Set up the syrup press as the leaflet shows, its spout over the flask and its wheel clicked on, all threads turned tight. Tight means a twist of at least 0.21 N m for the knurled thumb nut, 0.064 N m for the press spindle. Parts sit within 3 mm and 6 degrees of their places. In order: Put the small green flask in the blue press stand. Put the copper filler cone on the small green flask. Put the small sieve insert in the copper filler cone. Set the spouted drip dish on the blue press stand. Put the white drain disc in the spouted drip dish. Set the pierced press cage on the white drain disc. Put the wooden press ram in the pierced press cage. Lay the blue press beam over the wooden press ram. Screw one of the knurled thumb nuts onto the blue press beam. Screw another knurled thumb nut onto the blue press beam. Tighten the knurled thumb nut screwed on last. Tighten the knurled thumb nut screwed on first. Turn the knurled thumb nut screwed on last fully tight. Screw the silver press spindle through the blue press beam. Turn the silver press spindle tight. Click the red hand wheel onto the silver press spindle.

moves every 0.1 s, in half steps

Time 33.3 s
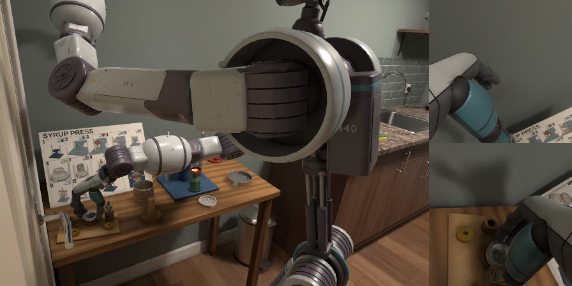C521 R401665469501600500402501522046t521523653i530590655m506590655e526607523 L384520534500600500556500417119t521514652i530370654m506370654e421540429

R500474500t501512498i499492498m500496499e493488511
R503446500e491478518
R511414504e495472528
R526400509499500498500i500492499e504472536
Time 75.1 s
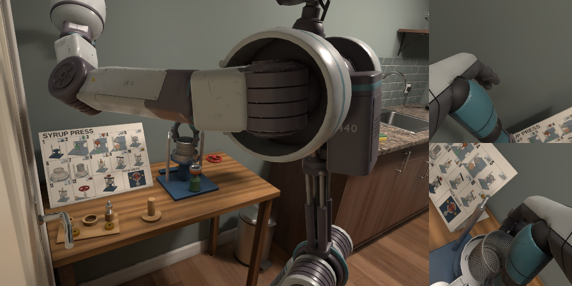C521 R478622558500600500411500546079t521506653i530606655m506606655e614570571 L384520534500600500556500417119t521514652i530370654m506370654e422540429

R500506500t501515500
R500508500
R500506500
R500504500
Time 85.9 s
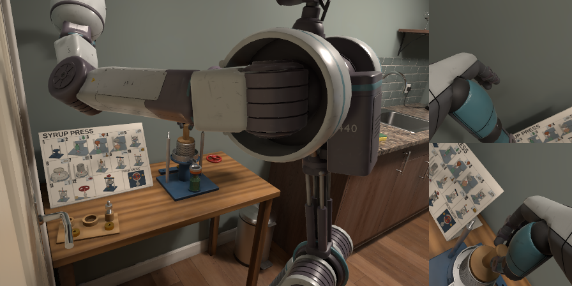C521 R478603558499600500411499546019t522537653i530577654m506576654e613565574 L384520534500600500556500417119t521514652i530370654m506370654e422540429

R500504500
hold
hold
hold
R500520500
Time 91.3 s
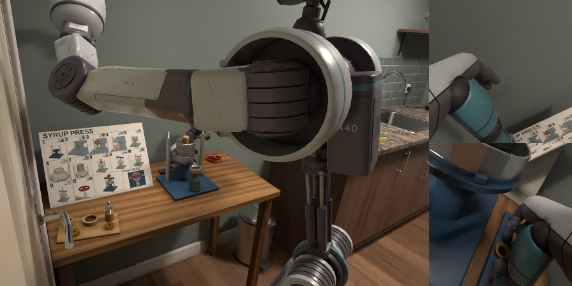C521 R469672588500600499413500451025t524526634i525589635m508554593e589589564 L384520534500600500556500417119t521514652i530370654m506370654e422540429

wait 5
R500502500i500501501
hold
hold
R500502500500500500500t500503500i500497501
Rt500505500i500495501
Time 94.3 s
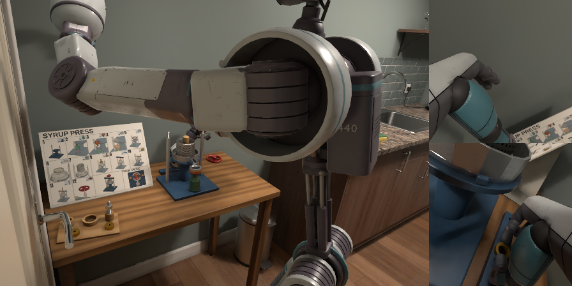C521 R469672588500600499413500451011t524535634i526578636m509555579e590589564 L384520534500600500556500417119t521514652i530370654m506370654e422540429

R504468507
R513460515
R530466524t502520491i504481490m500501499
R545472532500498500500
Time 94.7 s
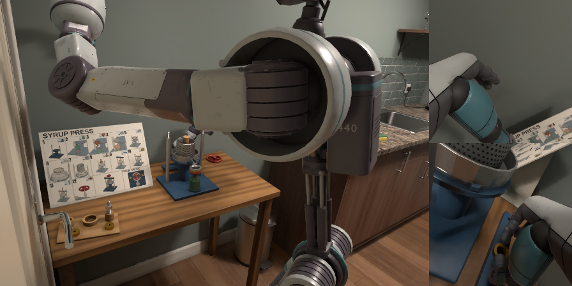C521 R473666591500600499413499451011t525534635i527577636m509556579e593586566 L384520534500600500556500417119t521514652i530370654m506370654e422540429

R552478535
R553482532500498500500
R559490527499498498500
R560492522499498498500
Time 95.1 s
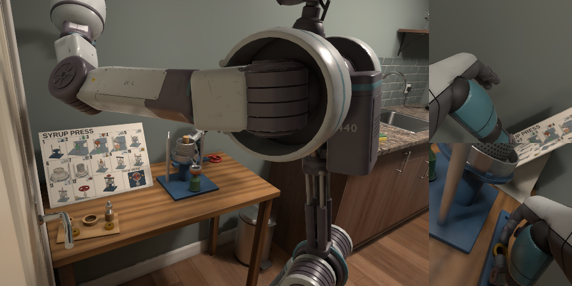C521 R484664598500600499414499449011t524534635i528577636m508556578e601583567 L384520534500600500556500417119t521514652i530370654m506370654e422540429

R559488521500498500500e542480507
R559490518e544478505
R560490515500498500500e544480503
R561492514e545482501
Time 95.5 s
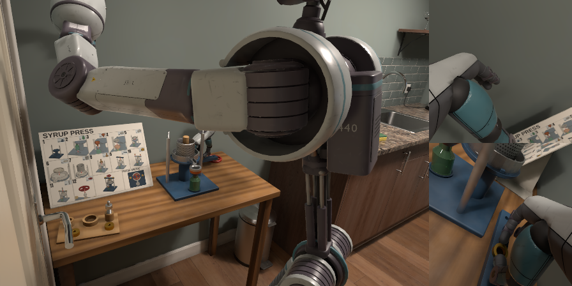C521 R496662602499600499415499448011t524534635i528577636m508556578e610579568 L384520534500600500556500417119t521514652i530370654m506370654e422540429

R564494511499498498500e545480501
R563494507e545480501
R564494504500498500500e547478500
R564498501500498500500e547478497
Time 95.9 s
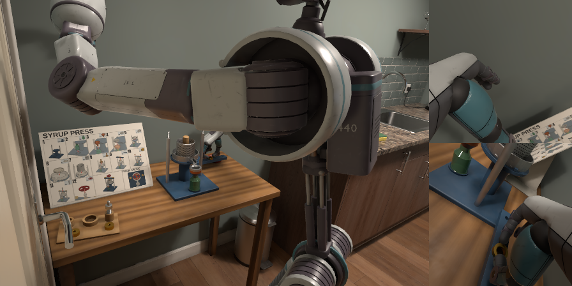C521 R509662603499600499415499447011t524534635i528577636m508556578e620575568 L384520534500600500556500417119t521514652i530370654m506370654e422540429

R564500499e546478496
R563502494t503521489e547474497
R561506488
R557512481
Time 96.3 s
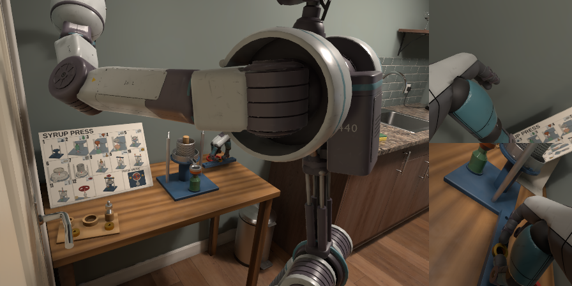C521 R522664602500600499415499447011t524534635i528577636m508556578e630571566 L384520534500600500556500417119t521514652i530370654m506370654e422540429

R550514479
R540514479
R530514480499498498500
R517510486
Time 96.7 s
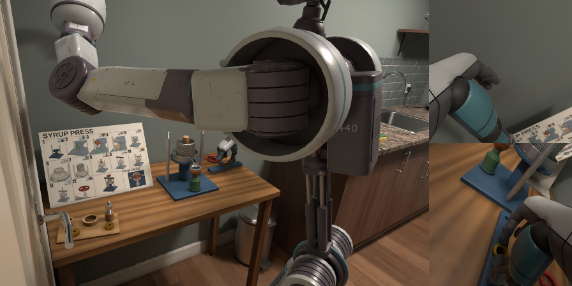C521 R530668598500600499416499446011t524534635i528577636m508556578e637568565 L384520534500600500556500417119t521514652i530370654m506370654e422540429

R508506494
R500506497
R499504498
R502504499
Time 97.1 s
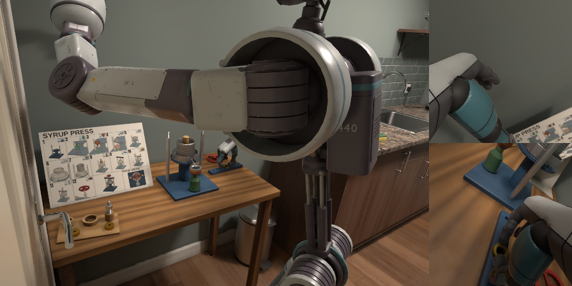C521 R530670597500600499416499446011t524535635i528577637m508556578e637569564 L384520534500600500556500417119t521514652i530370654m506370654e422540429

R502504499
R500506500
R499506498
R500508500t504520490
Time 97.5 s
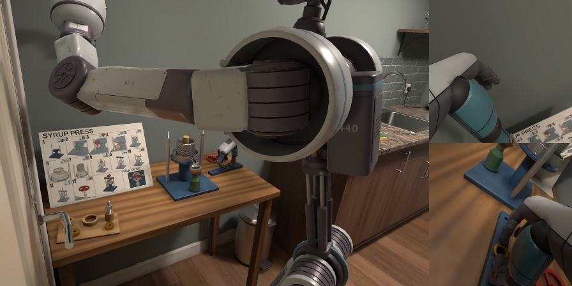C521 R530671597500600499416499446011t524535634i528577637m508556578e636569564 L384520534500600500556500417119t521514652i530370654m506370654e422540429

hold
hold
R502508499
hold
R502514499t502512495i500489495
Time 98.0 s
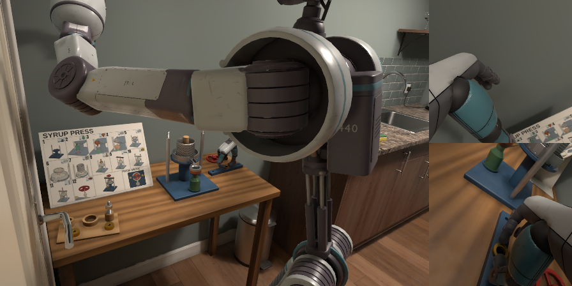C521 R530671597500600499416499446012t525534634i528577636m508556578e636570564 L384520534500600500556500417119t521514652i530370654m506370654e422540429

Rt500501500i500499500
Rt500499500i501500500
Ri501501500
R500508500t500498500i500501500
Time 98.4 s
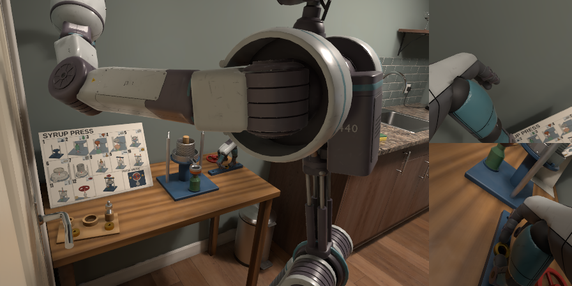C521 R530672597500600499416500446013t524534634i528578636m508556578e636570564 L384520534500600500556500417119t521514652i530370654m506370654e422540429

Ri500501500
Rt500495500i499505500
R502500499t500492500i498511499m500499506
R499492498t500490500i497515499m500498509
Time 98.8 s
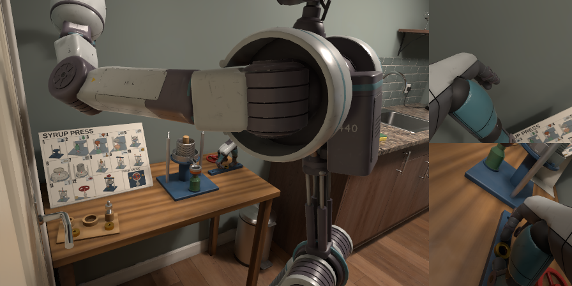C521 R530672597500600499416499446024t525526634i527587635m509555582e636570564 L384520534500600500556500417119t521514652i530370654m506370654e422540429

R500476500t500496499i497511499m500498509
R500460500t499500500i498503500m500500507
R500444500t500503500i500498500m500501505
R500448500t500502500i500497500m500501504e514464507
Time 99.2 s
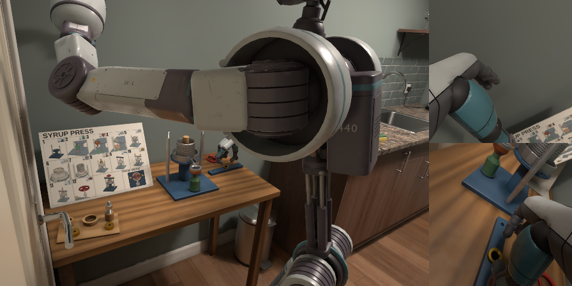C521 R530663597500600499416500446028t524525634i525592635m508554591e638566565 L384520534500600500556500417119t521514652i530370654m506370654e422540429

R500470500m500500502
hold
hold
hold
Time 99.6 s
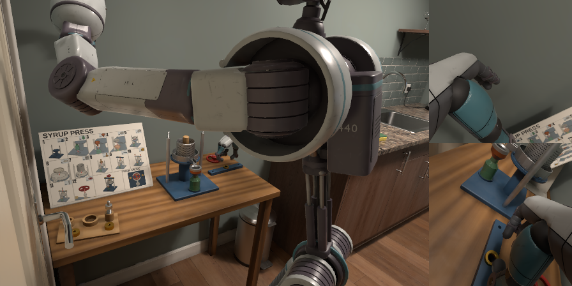C521 R530661597500600499416500446026t524526633i525591635m508554593e639563566 L384520534500600500556500417119t521514652i530370654m506370654e422540429

Rt500499501i500501502m500500501
Rt500495509i500508511m499501511
Rt501482518i501522519m498515539
Rt498469517i503528516m498541555
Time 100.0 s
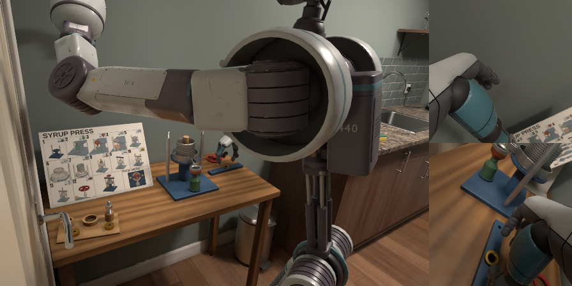C521 R530661597500600499416499446051t525513648i525609652m507561622e639563566 L384520534500600500556500417119t521514652i530370654m506370654e422540429

Rt499468508i506527505m498565544
Rt498481501m499557521
Rt498492499m500535504
Rt498497499m500515500
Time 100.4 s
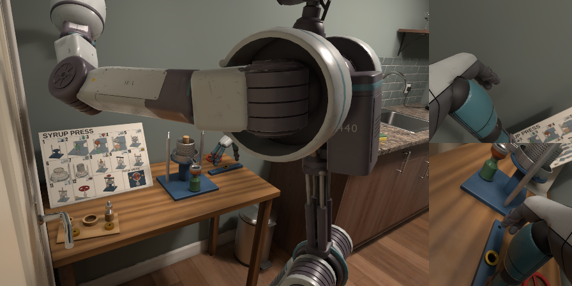C521 R530661597500600499416499446119t522487652i530629653m506627655e639563566 L384520534500600500556500417119t521514652i530370654m506370654e422540429

hold
R497498500501508502500t500504501i500493501m500496499
R491496502501520502500t500508501i500489501m500491499
R485494504500532500500t500510501i500488501m500489500
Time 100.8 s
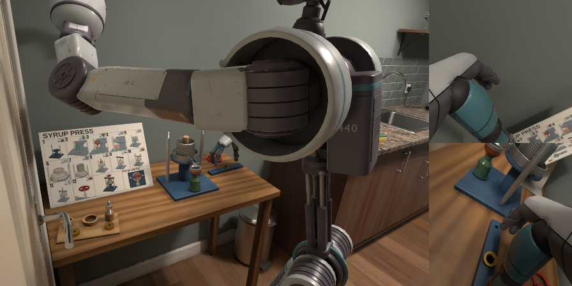C521 R529660597500600499411499454108t522493653i530620655m506623654e640562565 L384520534500600500556500417119t521514652i530370654m506370654e422540429

R483494504500536500500t500510500i500490500m500489500
R481494503501538502500t500510500i500490500m500489500
R483496504501538502500t500510500i500490500m500489500
R482496507501538502500t500511500i500490500m500489500
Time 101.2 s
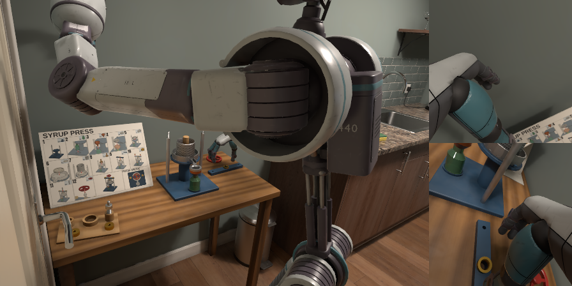C521 R526660598500600499403500477085t522504653i530608655m506610654e643559565 L384520534500600500556500417119t521514652i530370654m506370654e422540429

R482494507501536502500t500511500i500489500m500489500
R481494505501536502500t500511500i500489500m500489500
R481496503501538502500t500510500i500489500m500490500
R481496503501538502500t500510500i500495500m500495500
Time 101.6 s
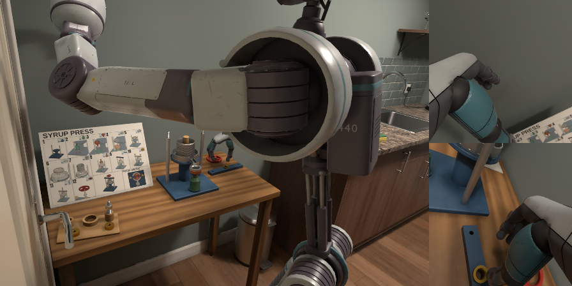C521 R521659599500600500400500507054t521519653i530593655m506595654e644556566 L384520534500600500556500417119t521514652i530370654m506370654e422540429

R483496504500538500500t500507500i500496500m500495500
R486500502500538500500t500502500
R494504499501538502500t500498500i500499500m500500501
R503508495501538502500t500505499i500495499m500499500
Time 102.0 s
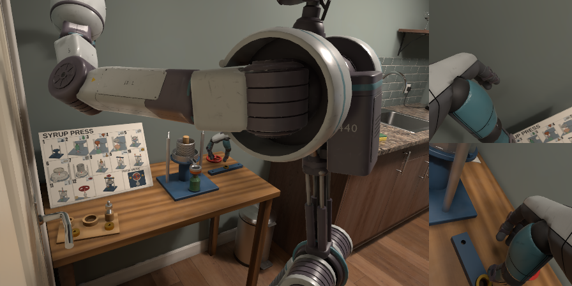C521 R519659600500600500406499533049t521523653i530591655m506593655e644557565 L384520534500600500556500417119t521514652i530370654m506370654e422540429

R512506493501538502500t500501500i500499500e512496495
R516506492500538500500t500502500i500499500
R518504493500538500500i500502500m500499500
R516506494500538500500i500502500
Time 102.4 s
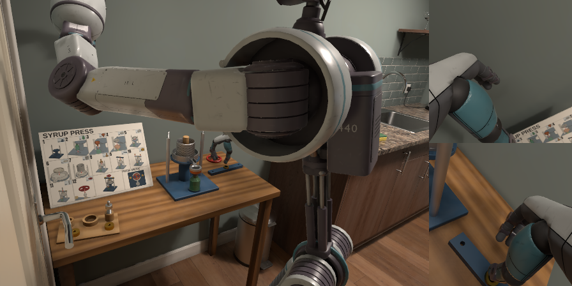C521 R523660598500600500418500557045t521525653i530590654m506591654e646557564 L384520534500600500556500417119t521514652i530370654m506370654e422540429

R516506494500538500500
R518506493500538500500
R517504496503538500500
R520504496503534500500
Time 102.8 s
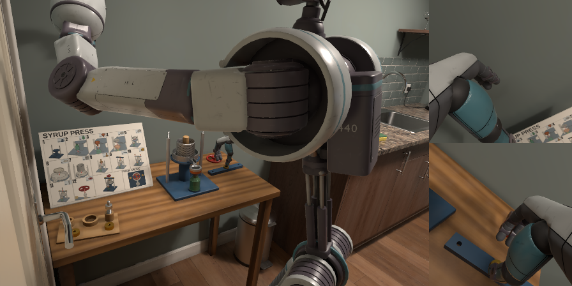C521 R526661597499600501433499575045t521525653i530591654m506591654e648559562 L384520534500600500556500417119t521514652i530370654m506370654e422540429

R523504496500530500500
R520504496500520500500
R512504498502510499500
hold
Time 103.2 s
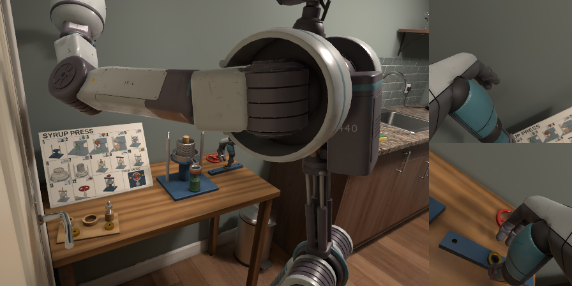C521 R530662597499600502446498584045t521525653i530591654m506591654e649560561 L384520534500600500556500417119t521514652i530370654m506370654e422540429

hold
hold
R503520503497494500500
R505538506496490498500
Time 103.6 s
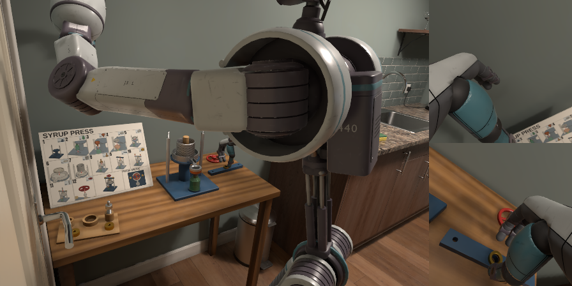C521 R530664597500600501444500583045t521525653i530591654m506591654e649561561 L384520534500600500556500417119t521514652i530370654m506370654e422540429

R504548505496492498500
R500540503
R500524500
hold
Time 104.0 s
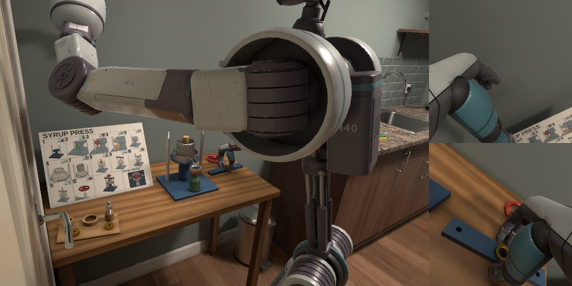C521 R530671597500600499442501581045t521525653i530591654m506591654e648565560 L384520534500600500556500417119t521514652i530370654m506370654e422540429

hold
hold
hold
Rt500503500i500497500m500497500
Rt500505500i500496500m500495500
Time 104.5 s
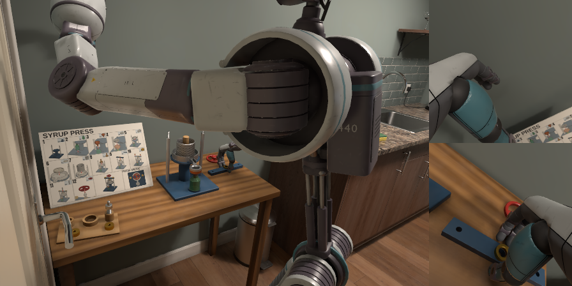C521 R530671597500600499442501581045t521525653i530591654m506591654e648565560 L384520534500600500556500417119t521514652i530370654m506370654e422540429

Ri500496500m500495500
Rt500504500i500496500m500495500
Rt500499500i500496500m500495500
Ri500496500m500495500
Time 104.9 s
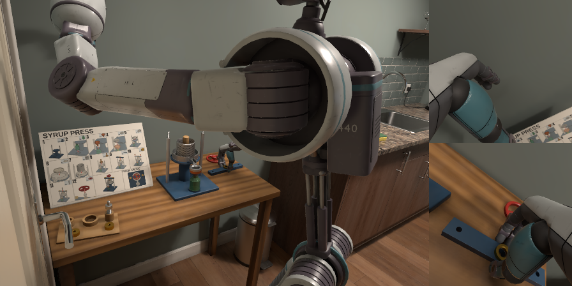C521 R530671597500600499442501581034t522530653i530585654m506584654e648565560 L384520534500600500556500417119t521514652i530370654m506370654e422540429

Ri500496500m500495500
Ri500496500m500501500
Ri500496500m500501500
Rt500504499i500498499m500498499
Rt501513498i500493498m500494498
Rt502521495i500488496m500491497
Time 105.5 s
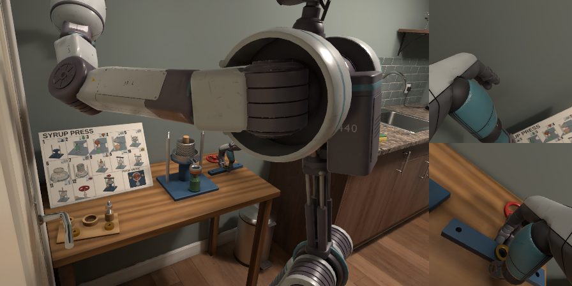C521 R530671597500600499442501581030t522530653i530581654m506581654e648565560 L384520534500600500556500417119t521514652i530370654m506370654e422540429

R501492494t502523494i500485495m500491497
R500478484m500491497
R496456464
R491436437i499486496
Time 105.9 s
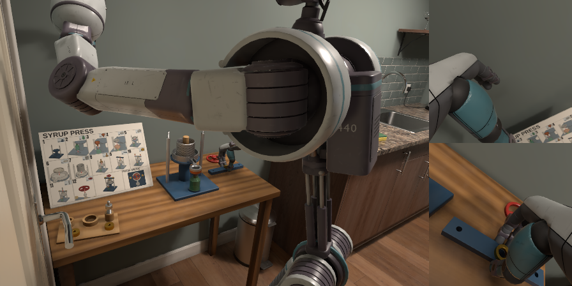C521 R530668594500600499442501581028t522531653i530580654m505580654e649563561 L384520535500600500556500417119t521514652i530370654m506370654e422540429

R490420417m501491497
R489416412502502499500
R484412422
R481412430
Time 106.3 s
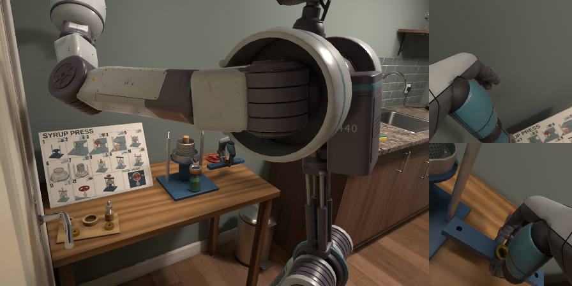C521 R528652577500600501443500582028t522531653i530580654m506580655e651556561 L384520534500600500556500417119t521514652i530370654m506370654e422540429

R477406438
R474402444497502500500
R466398450e481500511
R460396458e472516510
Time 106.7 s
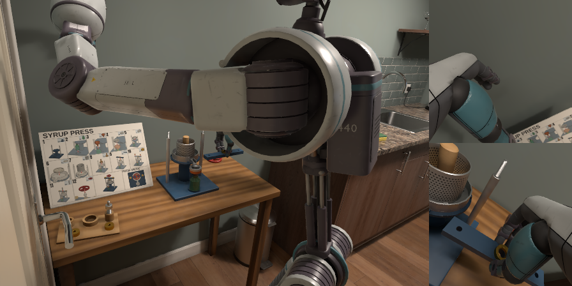C521 R523633566500600500444500583028t522531653i530580654m506580655e650554563 L384520534500600500556500417119t521514652i530370654m506370654e422540429

R453398466500500500500e462530511
R447398474500502500500e446544514
R441404479e429558515
R432408484e412564516
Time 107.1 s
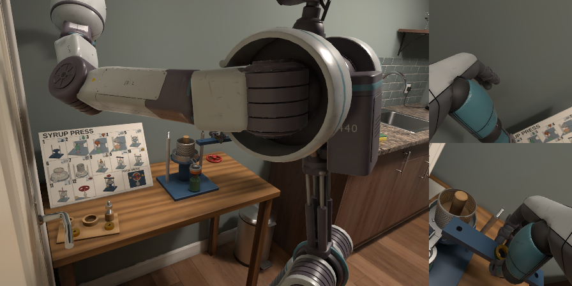C521 R512614560500600500444500583028t522531653i530580654m506580655e640562566 L384520534500600500556500417119t521514652i530370654m506370654e422540429

R421412490e392564517
R413420492500502500500e376562517
R405440496e365558513
R395456499e363550508
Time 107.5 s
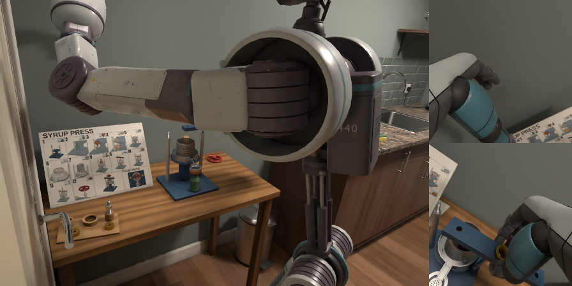C521 R498600558500600500445500584028t522531653i530580654m506580655e616575569 L384520534500600500556500417119t521514652i530370654m506370654e422540429

R400484502e381540501
R418510501502502499500e410534495
R447518502e447522492
R477510501e481510495
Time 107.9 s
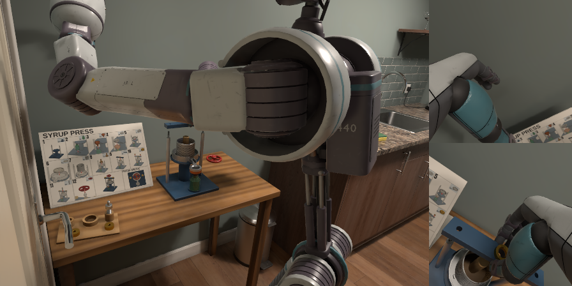C521 R479599559501600500446501584028t522531653i530580654m506580655e596582568 L384520534500600500556500417119t521514652i530370654m506370654e422540429

hold
hold
hold
hold
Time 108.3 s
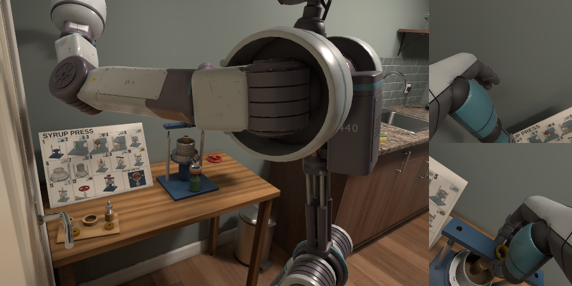C521 R478600559501600500446500584028t522531653i530580654m506580655e597582568 L384520534500600500556500417119t521514652i530370654m506370654e422540429

R499496498
R497498497500498500500t500522494
R499502496
R500506497
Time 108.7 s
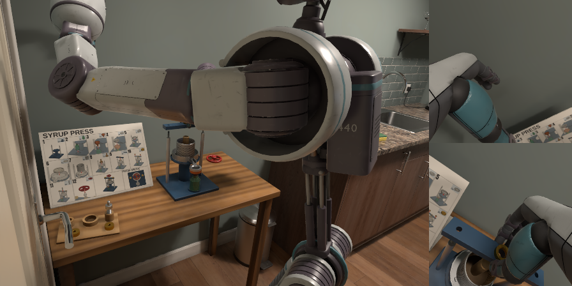C521 R477600559501600500445500584028t521531653i530580654m506580655e596583568 L384520534500600500556500417119t521514652i530370654m506370654e422540429

R502506499
R500506500
R500506500
R502506499
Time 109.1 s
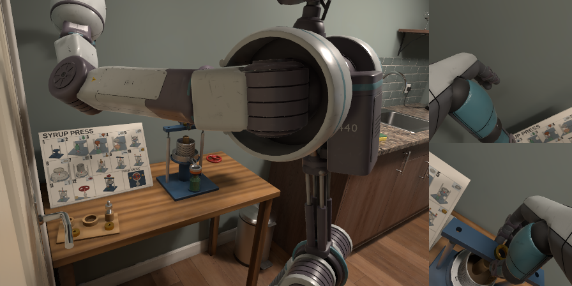C521 R477603559501600500445500584028t521531653i530580654m506580655e597584567 L384520534500600500556500417119t521514652i530370654m506370654e422540429

R502504499
R502504499
R500506500
R499508498
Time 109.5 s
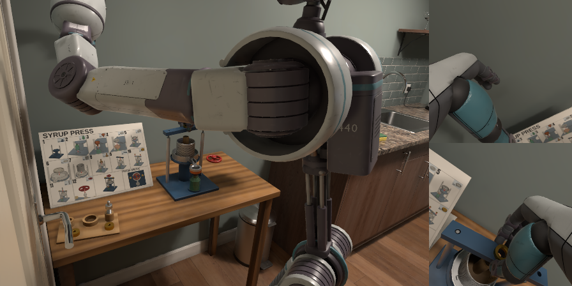C521 R477605559501600500445500584028t521531653i530580654m506580655e598584567 L384520534500600500556500417119t521514652i530370654m506370654e422540429

R499506498
R502504499
R502504499
R502506499
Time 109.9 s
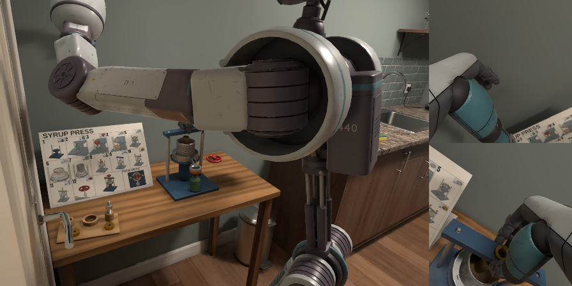C521 R477607559501600500445500584028t521531653i530580654m506580655e598585566 L384520534500600500556500417119t521514652i530370654m506370654e422540429

R500506500500498500500
R500506500
R500506500
R500506500
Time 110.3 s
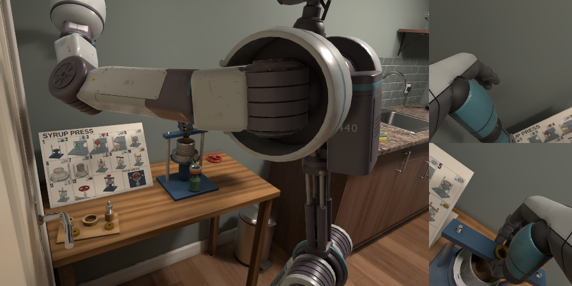C521 R477609559501600500445500583028t522531653i530580654m506580655e599586566 L384520534500600500556500417119t521514652i530370654m506370654e422540429

R502504499
hold
R502500499
R500500500
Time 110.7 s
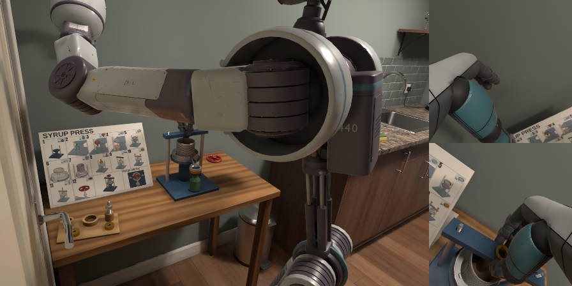C521 R477610559500600500445500583028t521531653i530579654m506580655e600586565 L384520534500600500556500417119t521514652i530370654m506370654e422540429

hold
R500504500500500500500t500519495i500487496m500495498
Rt500515498i499496500
Rt500500501i499512503m501482482
Rt499474503i496534503m502474461
Rt499465501i494543499m502475446
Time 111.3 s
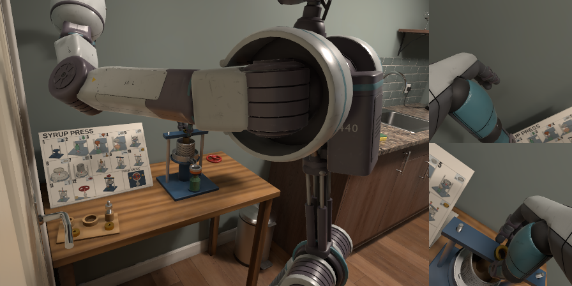C521 R477611559500600501445500583041t521523655i528595658m506575644e600586565 L384520534500600500556500417119t521514652i530370654m506370654e422540429

Rt501464497i494531496m502481455
Rt501478495i496517495m501491475
Rm501498492
Rt500496499m500499494
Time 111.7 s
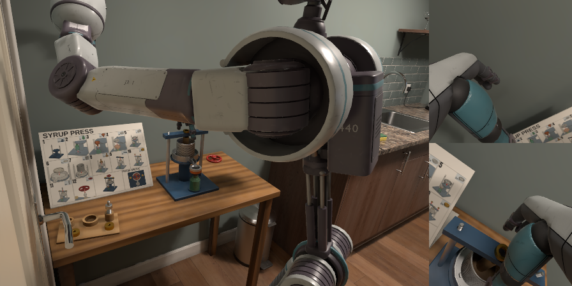C521 R478610558500600501445500583081t522487652i522625654m508554598e600586565 L385519534500600500556500417119t521514652i530370654m506370654e422540429

R497502503t500505501i500499500
R495482504t500510501i500495500
R496456501t500512501i499493500m500500499e485482513
R484450487500492500500t499511500i499494499
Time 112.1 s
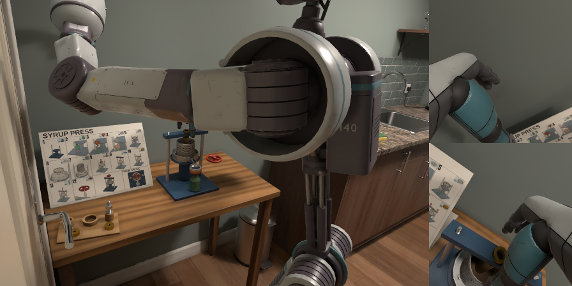C521 R477607559500600500445500583069t522496653i522617656m508554593e598585566 L384520535500600500556500417119t521514652i530370654m506370654e422540429

R470466470500480500500t500510500i500495498
R452486454500468500500t500510500i500494499
R444496448500462500500t500511500i500492500
R438502442500460500500t500511500i500491500
